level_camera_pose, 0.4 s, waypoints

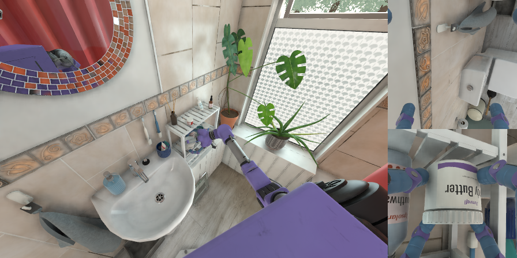R -34 682 629, -80 56 20, -54 -55 -63, 82, tips 0 -55 178, 56 0 178, 2 47 178, -47 -1 178. L -474 208 67, -30 90 31, 95 25 18, 195, tips 0 110 179, 110 0 179, 0 -110 179, -110 0 179. Head -24 41. Camera 962, 0 66 75, 100 0 0
R491670407420556520446445437082t500500500i500500500m500500500r500500500 L381552267470590531595525518195t500500500i500500500m500500500r500500500 E500500

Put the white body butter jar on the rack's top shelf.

R503669402427564523436446446068t500512497i481496495m498487496r514504496 L381552267470590531595526518195 E500501
